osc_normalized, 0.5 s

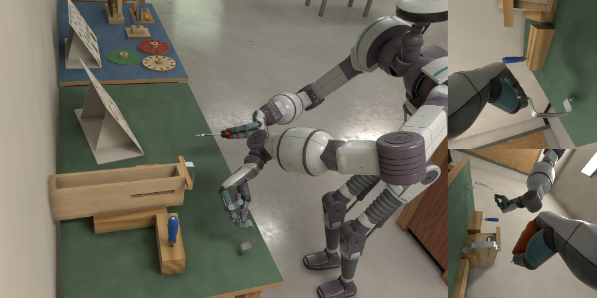R 704 -30 1000, 98 16 -14, -7 85 52, 36, tips 26 30 154, 30 87 155, 5 85 154. L 777 365 960, -5 82 -56, -100 -7 0, 0, tips 23 -50 153, 26 -66 154, 9 -56 79. Base. Camera 1146 1197 1888, -26 -76 -60, -97 23 13

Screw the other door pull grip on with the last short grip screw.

[0.000, 0.000, 0.000, 0.000, 0.000, 0.000, 0.66, 0.000, 0.000, 0.000, 0.000, 0.000, 0.000, 0.000, 0.000, 0.000, 0.000, -0.154, -0.061, -0.083, -0.006, 0.003, 0.99, 0.000, 0.000, 0.000, 0.000, 0.000, 0.000, 0.000, 0.000, 0.000, 0.000, 0.000, 0.000]
